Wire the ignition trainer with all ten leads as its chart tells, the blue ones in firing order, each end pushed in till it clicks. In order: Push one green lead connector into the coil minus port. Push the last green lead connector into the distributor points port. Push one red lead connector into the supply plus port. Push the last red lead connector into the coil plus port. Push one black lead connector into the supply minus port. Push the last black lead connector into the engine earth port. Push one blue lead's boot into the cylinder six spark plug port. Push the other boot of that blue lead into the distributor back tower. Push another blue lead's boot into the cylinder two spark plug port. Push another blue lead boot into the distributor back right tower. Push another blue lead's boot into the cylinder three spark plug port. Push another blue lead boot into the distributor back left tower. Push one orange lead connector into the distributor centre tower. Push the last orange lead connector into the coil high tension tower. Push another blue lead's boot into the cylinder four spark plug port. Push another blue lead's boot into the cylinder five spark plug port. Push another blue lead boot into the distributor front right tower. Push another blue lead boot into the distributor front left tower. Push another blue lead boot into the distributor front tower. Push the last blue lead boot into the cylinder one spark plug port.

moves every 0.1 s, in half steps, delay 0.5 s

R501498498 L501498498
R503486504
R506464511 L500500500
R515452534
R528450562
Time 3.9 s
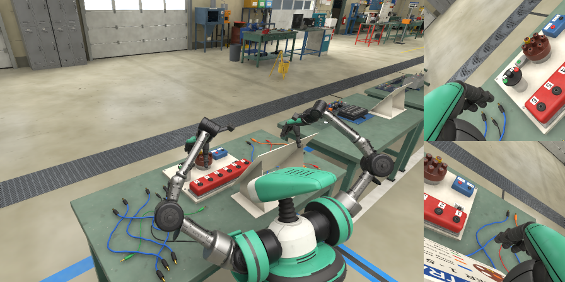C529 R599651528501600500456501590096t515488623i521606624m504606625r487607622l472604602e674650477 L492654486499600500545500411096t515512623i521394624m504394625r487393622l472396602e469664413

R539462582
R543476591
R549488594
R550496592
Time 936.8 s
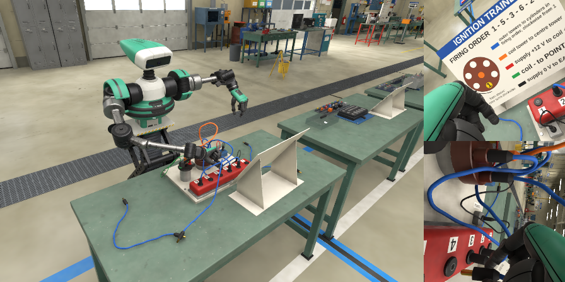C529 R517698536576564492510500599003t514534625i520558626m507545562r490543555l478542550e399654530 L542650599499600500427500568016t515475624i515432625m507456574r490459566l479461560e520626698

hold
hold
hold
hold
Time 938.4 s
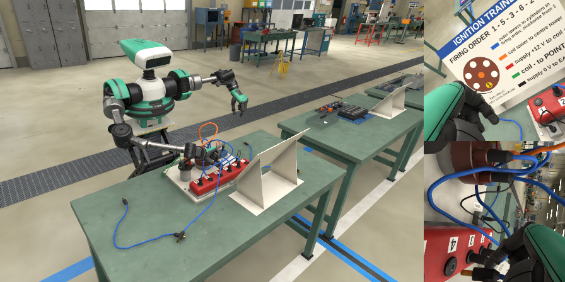C529 R517698536576564492510500599002t513534624i520558626m507545562r490543555l478542550e399654530 L542650599499600500427500568016t515475624i515432625m507456574r490459566l479461560e520626698

hold
hold
hold
hold
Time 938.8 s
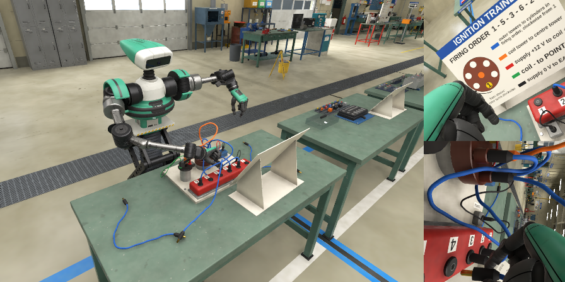C529 R517698536576564492510500599002t513534624i520558626m507545562r490543555l478542550e399654530 L542650599499600500427500568016t515475624i515432625m507456574r490459566l479461560e520626698

hold
Rt504521493i500478491
Rt504519493i500480492
hold
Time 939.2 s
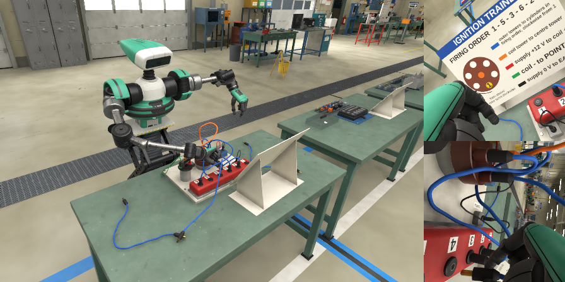C529 R517698536576564492510500599002t513534624i520558626m507545562r490543555l478542550e399654530 L542650599499600500427500568016t515475624i515432625m507456574r490459566l479461560e520626698

Ri501480492
hold
hold
hold
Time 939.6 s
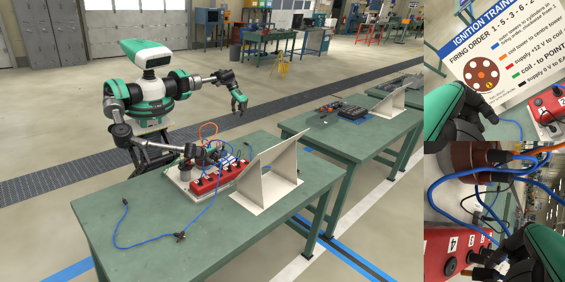C529 R517698536576564492510500599003t513534625i518558626m507545562r490543555l478542550e399654530 L542650599499600500427500568016t515475624i515432625m507456574r490459566l479461560e520626698

hold
hold
hold
R499502497t502518494i503482493
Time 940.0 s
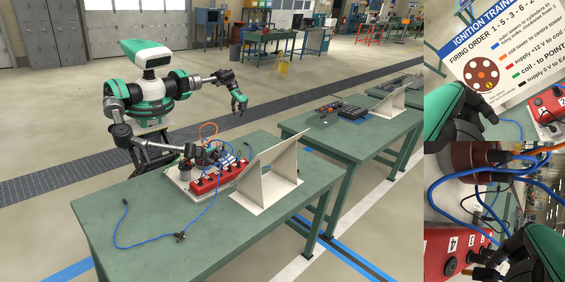C529 R517698536576564492510500599003t514534624i516558626m507545562r490543555l478542550e399654530 L542650599499600500427500568016t515475624i515432625m507456574r490459566l479461560e520626698

R497504496503500499500t502516495i503483494
R495508496504500500500t502515496i502485495
R494510495504500500500t502514496
R494510495504500500500i502486495
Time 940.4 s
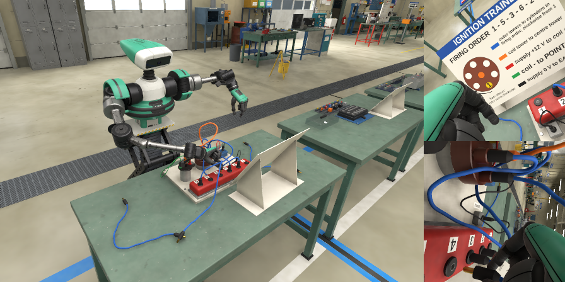C529 R517698536576564492510500599003t514534625i516558626m507545562r490543555l478542550e399654530 L542650599499600500427500568016t515475624i515432625m507456574r490459566l479461560e520626698

R495510496
R497510496t502513496
R498508499
R500504500
